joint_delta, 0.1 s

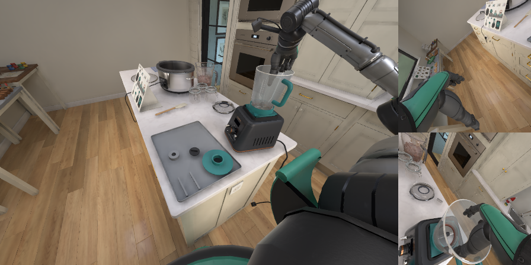R joints 130 88 -105 98 59 -98 61, 413 -573 349, 0 0 -100, 48 -88 0, 84, tips 11 0 125, 24 98 126, 8 100 125, -10 40 66, -21 39 60. L joints 32 79 8 112 80 -95 21, 411 406 375, 0 0 -100, -100 0 0, 96, tips 15 12 123, 21 -106 124, 4 -106 125, -13 -107 122, -28 -104 102. Torso joints 381. Base. Head -30 40. Camera 82 -42 534, 65 -38 -65, -50 -87 1

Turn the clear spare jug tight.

R498495498497498495515495t504500499i500494499m498494500r500500500l500500500 L501500498499500501499500 B500500500
